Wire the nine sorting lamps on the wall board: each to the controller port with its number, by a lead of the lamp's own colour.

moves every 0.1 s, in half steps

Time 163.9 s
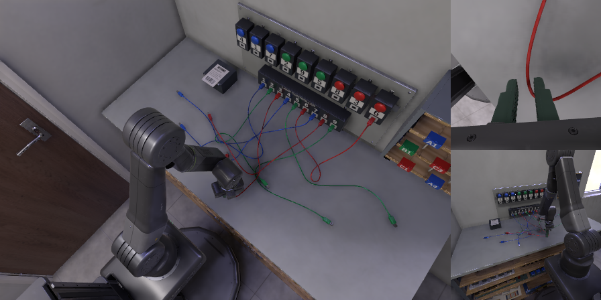C564 R465777332487599504594511533026e442632320

R492478524535516517500
R493474531539516516500
R495472537542516513500
R494472541543516509500
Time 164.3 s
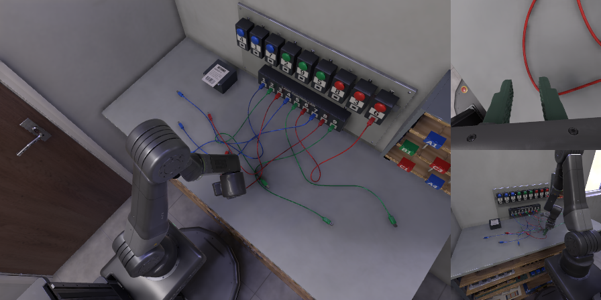C564 R464772340479591534596513525030e446630311

R494474544544518506500
R495476545544518504500
R495478545542518502500
R498482545540518499500
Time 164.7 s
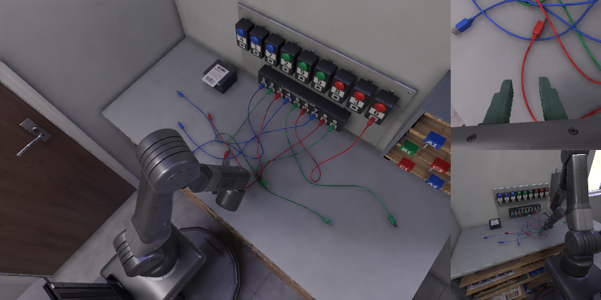C564 R463767350484575564599508515030e451630306

R499488544534520496500
R499498541529520496500
R500504535524520494500
R502510526517516492500
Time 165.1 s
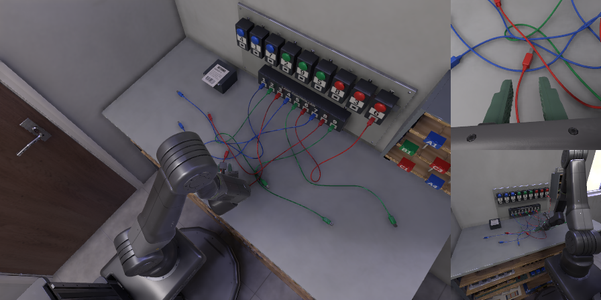C564 R464767359498561579600502501030e460636306

R499512517512512495500
R500508508506508497500
hold
hold
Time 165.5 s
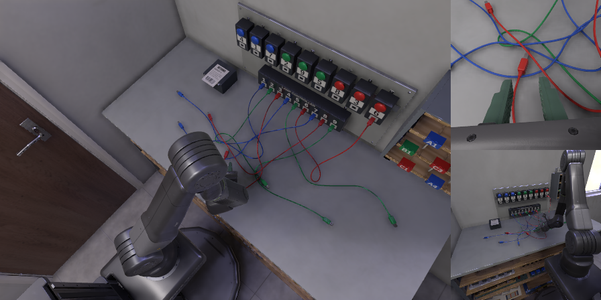C564 R464768360503559581600500496030e464640308

hold
hold
R496500501
hold
R496498498
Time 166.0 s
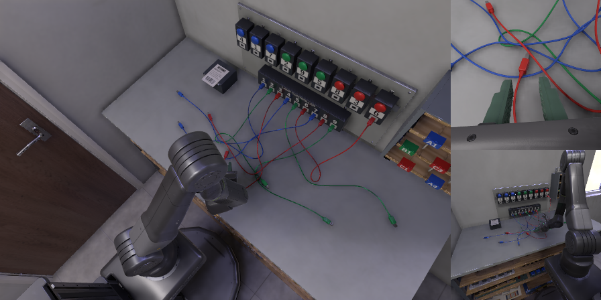C564 R464769360503559581600500496030e464640308

hold
hold
hold
R498516537500512500496
